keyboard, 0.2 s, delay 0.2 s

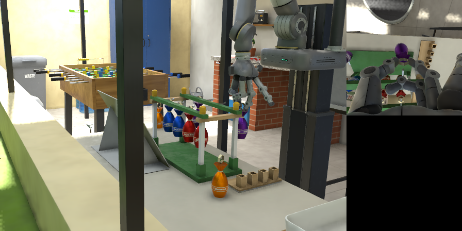R 280 298 1461, 4 100 -7, 49 -8 -87, 20, tips 0 -25 176, 30 126 155, 0 19 180, -30 -25 119. Base. Camera 551, 0 23 97, 100 -1 0

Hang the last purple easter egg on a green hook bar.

> a14 s9 x15
